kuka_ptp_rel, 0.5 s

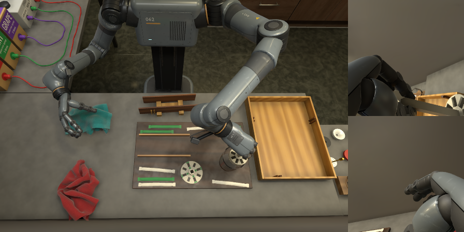R joints -8 28 26 128 78 -58 25, 524 -311 188, 36 81 -47, 92 -23 32, 96, tips 17 -13 122, 29 106 123, 6 107 125, -18 107 121. L joints 101 55 -90 78 -130 105 -114, 648 288 252, -14 57 -81, -75 -60 -29, 0, tips 16 -35 123, 24 -56 124, 6 -45 63, -14 -42 56. Torso joints 567. Base. Camera 843 26 945, -41 1 -91, -1 100 2

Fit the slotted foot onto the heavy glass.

L: PTP_REL {A1 -2.50, A2 -1.25, A3 -0.98, A4 0.84, A5 -0.41, A6 -1.10, A7 2.39}
L: GRIP(0.3)
L: SET_thumb({thumb_x 1.9, thumb_y -0.9, thumb_z 0.1})
